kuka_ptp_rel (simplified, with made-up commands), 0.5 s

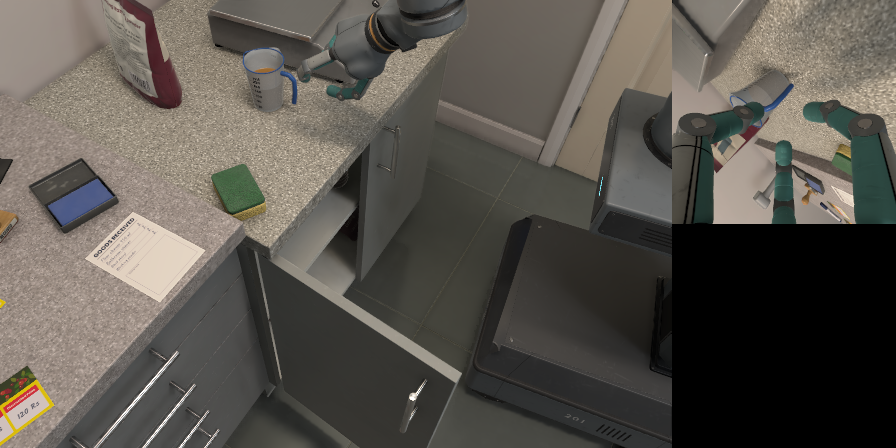R joints -26 33 104 -81 28 -27, 662 185 878, 66 -11 -74, -22 92 -33, 43, tips 0 -30 147, 25 15 146, -25 14 146. Torso joints 391. Camera 358 863 1467, 23 -55 -80, -92 -38 0

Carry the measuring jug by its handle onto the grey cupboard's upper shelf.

PTP_REL {A1 1.51, A2 5.13, A3 -3.74, A4 -3.09, A5 -1.15, A6 3.15}
GRIP(28.8)
SET_thumb({thumb_x 0.0, thumb_y 8.4, thumb_z -1.5})
SET_index({index_x -8.8, index_y -4.5, index_z -1.7})
SET_middle({middle_x 7.5, middle_y -4.0, middle_z -1.6})
